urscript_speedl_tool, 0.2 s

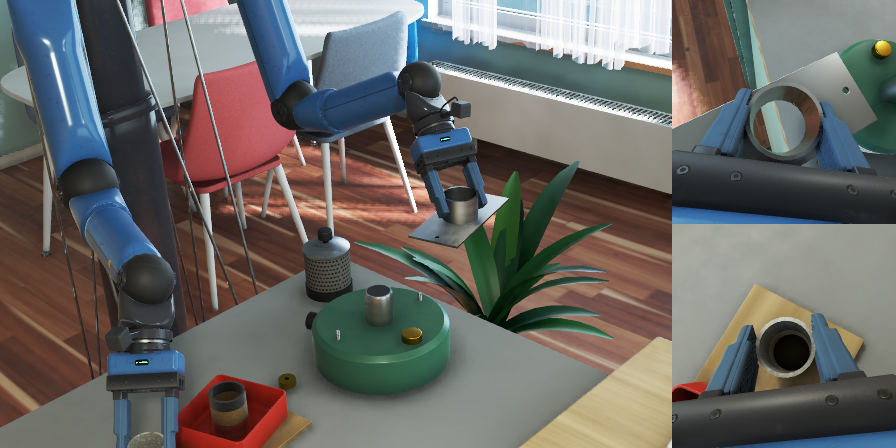R -306 837 1053, 0 75 -67, -100 0 1, 50. L 158 726 1495, 24 73 -64, -94 0 -35, 59. Base. Camera 912, -3 45 89, 100 7 0

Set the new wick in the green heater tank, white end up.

speedl(in_tool([0.074, 0.000, -0.084, 0.00, 0.00, 0.00]), a=5) # right
rq_move(145) # right
speedl(in_tool([0.000, 0.000, 0.000, 0.00, 0.00, 0.00]), a=5) # left
rq_move(122) # left
set_base([0.000, 0.000, 0.00])
